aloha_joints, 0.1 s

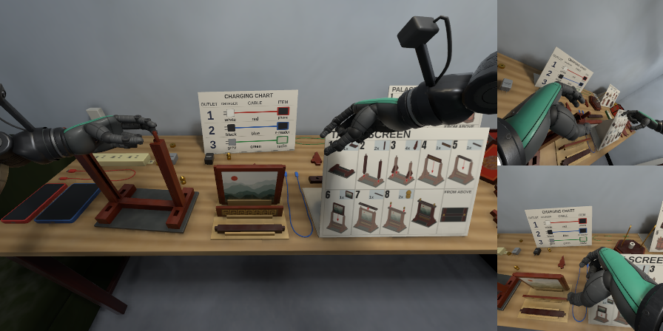R joints 59 68 -28 126 76 -72 76, 491 -172 1075, 8 61 -79, 97 -22 -7, 39, tips 15 10 125, 15 86 126, 6 43 74, -10 40 65, -21 39 59. L joints 23 44 11 105 108 -66 39, 511 232 1082, -8 -99 -14, -100 8 4, 42, tips 15 -18 124, 24 -75 126, 6 -75 126, -10 -40 64, -22 -40 57. Torso joints 215. Base. Head 0 30. Camera 161 0 1276, 78 0 -63, 0 -100 0
[0.409, 0.761, 0.200, 1.834, 1.890, -1.151, 0.673, 0.44, 0.015, -0.018, 0.124, 0.024, -0.075, 0.126, 0.006, -0.075, 0.126, -0.010, -0.040, 0.064, -0.022, -0.040, 0.057, 1.038, 1.194, -0.492, 2.207, 1.321, -1.265, 1.334, 0.41, 0.015, 0.010, 0.125, 0.015, 0.086, 0.126, 0.006, 0.043, 0.074, -0.010, 0.040, 0.065, -0.021, 0.039, 0.059, 0.215, 0.000, 0.000, 0.000, 0.000, 0.524]

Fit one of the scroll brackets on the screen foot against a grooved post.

[0.586, 0.762, 0.086, 1.803, 1.915, -1.165, 0.785, 0.44, 0.015, -0.018, 0.124, 0.024, -0.075, 0.126, 0.006, -0.075, 0.126, -0.010, -0.040, 0.065, -0.022, -0.039, 0.058, 0.980, 1.358, -0.419, 2.214, 1.375, -1.260, 1.384, 0.47, 0.015, 0.005, 0.124, 0.015, 0.088, 0.126, 0.006, 0.043, 0.075, -0.010, 0.040, 0.067, -0.021, 0.039, 0.059, 0.215, 0.000, 0.000, 0.000, -0.001, 0.524]
